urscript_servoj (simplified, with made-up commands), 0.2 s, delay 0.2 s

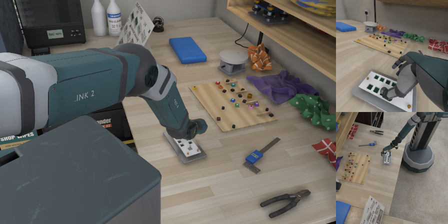R joints 74 97 51 -17 46, 293 -676 52, 51 -19 -84, -33 -94 1, 44, tips 15 6 121, 15 87 121, 7 44 74. Torso joints 860. Base. Camera -235 -26 761, 57 -57 -59, -70 -71 2
servoj([1.2877, 1.7013, 0.8954, -0.2984, 0.8114])
rq_move(137)
set_thumb([0.015, 0.006, 0.121])
set_index([0.015, 0.087, 0.121])
set_middle([0.007, 0.044, 0.074])
set_torso([0.860])
set_base([0.000, 0.000, 0.0000])

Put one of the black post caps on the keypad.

servoj([1.2885, 1.6764, 0.9421, -0.3200, 0.8112])
set_thumb([0.014, 0.007, 0.120])
set_base([0.000, 0.000, 0.0002])
